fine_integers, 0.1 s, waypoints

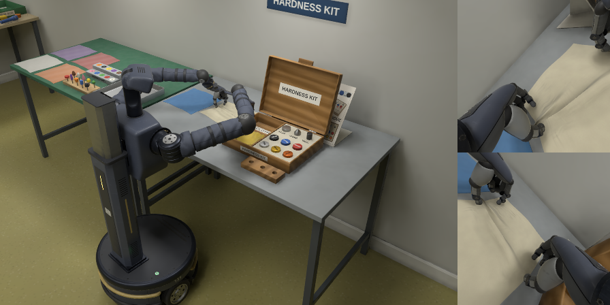R 651 -106 29, 0 0 -100, 95 32 0, 20, tips 15 22 124, 15 72 125, 6 43 74, -10 40 66, -22 39 60. L 685 103 16, 0 0 -100, -98 19 0, 24, tips 15 -18 125, 16 -72 125, 7 -43 68, -9 -40 61, -21 -40 55. Base. Camera -859 -1468 1123, 60 59 -55, 69 -72 -1
65066,-10589,2851,18273,25554,49,1998,1471,2244,12442,1486,7156,12540,648,4329,7397,-1007,3999,6627,-2166,3921,5971,68521,10307,1590,-19944,24254,-42,2437,1517,-1812,12455,1573,-7173,12474,667,-4324,6812,-933,-3970,6054,-2088,-3952,5458,0,0,0

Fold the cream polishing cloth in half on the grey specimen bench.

65119,-10583,2811,18277,25558,40,2049,1473,2246,12475,1452,7173,12576,636,4375,7313,-1017,4011,6565,-2146,3924,5979,68584,10308,1416,-19925,24235,-96,3647,1513,-717,12407,1480,-8524,12540,617,-4325,7211,-990,-3970,6298,-2086,-3958,5707,6,0,2
